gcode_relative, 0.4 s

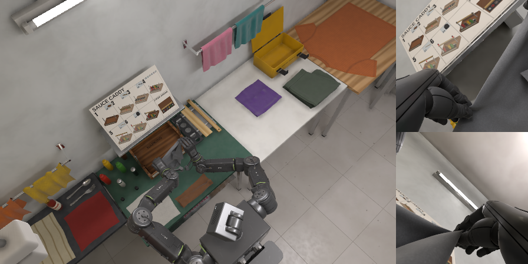R 646 -134 339, 99 1 17, -17 0 99, 0, tips 14 38 105, 20 47 107, 4 41 107, -10 38 102, -23 39 92. L 640 36 301, 53 0 -85, -85 0 -53, 0, tips 12 -33 106, 18 -43 106, 3 -41 107, -10 -39 102, -23 -40 92. Base. Camera -104 154 1821, 43 -23 -87, -63 -77 -10

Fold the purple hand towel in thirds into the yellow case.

G4 P0
